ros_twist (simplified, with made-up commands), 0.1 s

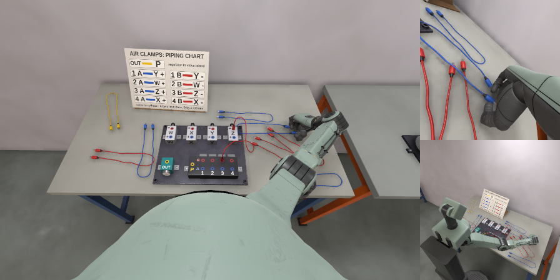R 670 -429 1, 0 1 -100, 99 16 0, 16, tips 22 33 128, 23 84 131, 8 52 89, -13 48 79. Base. Head 0 56. Camera 101 0 782, 56 0 -83, 0 -100 0

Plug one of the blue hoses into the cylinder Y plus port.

twist: {linear: {x: 0.001, y: -0.006, z: 0.049}, angular: {x: 0.00, y: 0.00, z: 0.00}}
gripper: {position: 0.015}
thumb: {thumb_x: 0.000, thumb_y: 0.000, thumb_z: 0.000}
index: {index_x: 0.001, index_y: -0.009, index_z: 0.002}
middle: {middle_x: 0.000, middle_y: 0.000, middle_z: 0.000}
ring: {ring_x: 0.000, ring_y: 0.000, ring_z: 0.000}
cmd_vel: {linear: {x: 0.000, y: 0.000}, angular: {z: 0.00}}
head: {pan: 0.00, tilt: 0.00}
